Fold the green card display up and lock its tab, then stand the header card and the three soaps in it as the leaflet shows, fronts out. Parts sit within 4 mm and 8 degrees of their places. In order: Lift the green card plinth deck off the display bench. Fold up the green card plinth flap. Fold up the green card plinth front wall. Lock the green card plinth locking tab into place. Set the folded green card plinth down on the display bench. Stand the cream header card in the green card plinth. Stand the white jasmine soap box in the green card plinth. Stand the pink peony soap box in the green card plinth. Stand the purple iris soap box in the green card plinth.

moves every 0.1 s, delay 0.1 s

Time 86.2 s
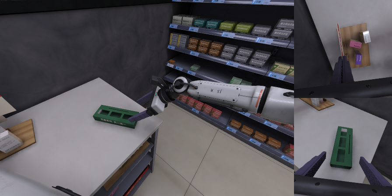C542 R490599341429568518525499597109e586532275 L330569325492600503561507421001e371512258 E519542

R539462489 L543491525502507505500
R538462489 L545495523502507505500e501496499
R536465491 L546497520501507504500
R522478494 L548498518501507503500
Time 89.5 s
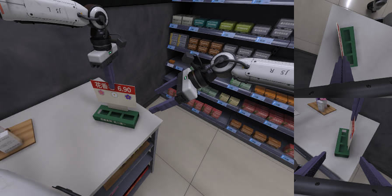C542 R509580336429568517524500597109e601523265 L462577356500600500476500403001e413495301 E519542

hold
hold
L500504501
L500507501
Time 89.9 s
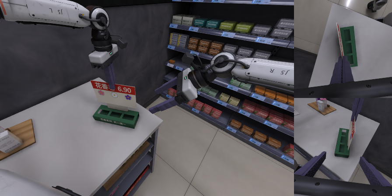C542 R509580336429568517524500597109e601523265 L462578356500600500476500403001e413495301 E519542

L500505500
hold
hold
hold
L500507500501500499500
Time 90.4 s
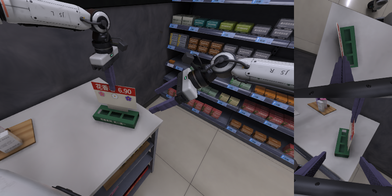C542 R509580336429568517524500597109e601523265 L462580356499600500476500403001e413496302 E519542

L499513499
L499516498501500499500
L500515498
L500511499501501500500
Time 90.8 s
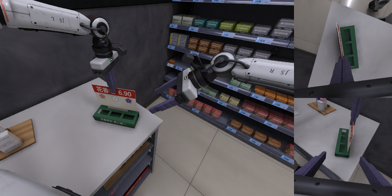C542 R509580336429568517524500597109e601523265 L462585355501600501476502403001e412498302 E519542

L500506499501501500524
L500503500
hold
L500500500
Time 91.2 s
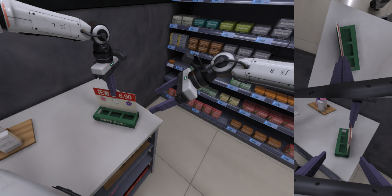C542 R509580336429568517524500597109e601523265 L462588355501600502475502403009e411498302 E519542

hold
hold
hold
hold
L499485500500499500500
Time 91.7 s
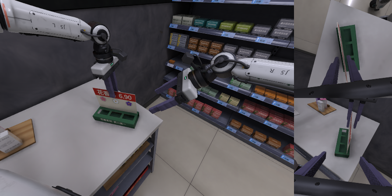C542 R509580336429568517524500597109e601523265 L462588355501600502475502403025e411498302 E519542

L497470499500497501513
L484469492499488502500
L468477485498478504526
L457486481499472505500e475494479
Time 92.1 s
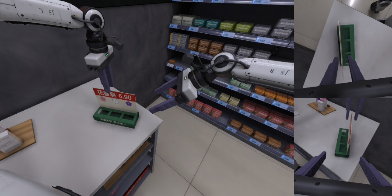C542 R509580336429568517524500597109e601523265 L454576352497600501493501400050e407493296 E519542

L452492479500470506514
L450497477500469506500
L450500477501469505514
L450503478501469504500
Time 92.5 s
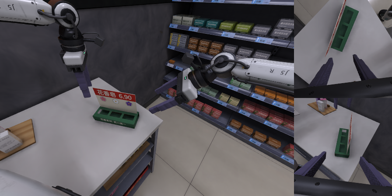C542 R509581336429568517524500597109e601523265 L433574342490600499539503408078e394493285 E519542

L450506478502469504504
L450508478502468504500
L451510478503468503500
L452511479503469502500
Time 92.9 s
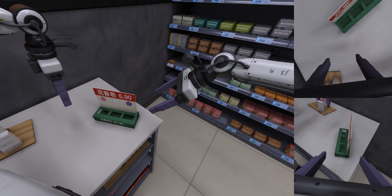C542 R509581336429568517524500597109e601523265 L412577332487599498577508437082e380502271 E519542

L455511480503471502500
L455511480503470502500
L453512480503468502500
L451513479504467501500
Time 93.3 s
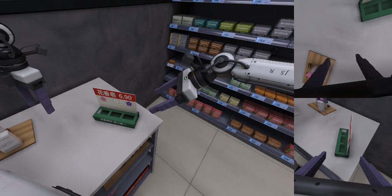C542 R509581336429568517524500597109e601523265 L392582324488599497597512479082e373505256 E519542

L451513479504468499500
L452513480504468498500
L453513481504467498500
L454513482503467497500
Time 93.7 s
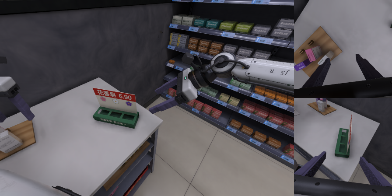C542 R509581336429568517524500597109e601523265 L371588315492600498595508529082e374499244 E519542

L454513482503467496500
L460520485502470496500
L469527488501474497500
L482521493501484498500
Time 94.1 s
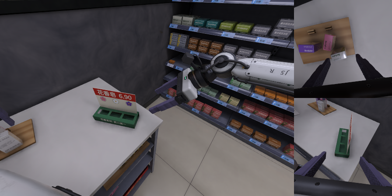C542 R509580336429568518524500597109e602523265 L354597308500600499572501569082e373501242 E519542

L493508498
L499500500500499501500
hold
hold
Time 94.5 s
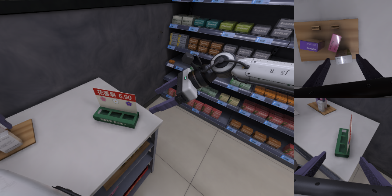C542 R509581336429568518524500597109e601523265 L352599307500600500568500573082e373502242 E519542

L502512499
L504522499500500500465
L503517499
hold
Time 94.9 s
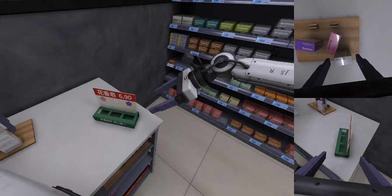C542 R509581336429568517524500597109e601523265 L353605307500600500568500573076e372503243 E519542

L500500500
hold
hold
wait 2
L503486501501508500500
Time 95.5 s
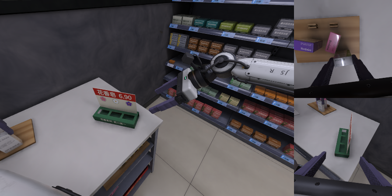C542 R509581336429568517524500597109e601523265 L353605307500600500568500573057e372503243 E519542

L508473502501517499500
L515472503502524499500
L522478505502530499500
L525482506502532499500e499503490
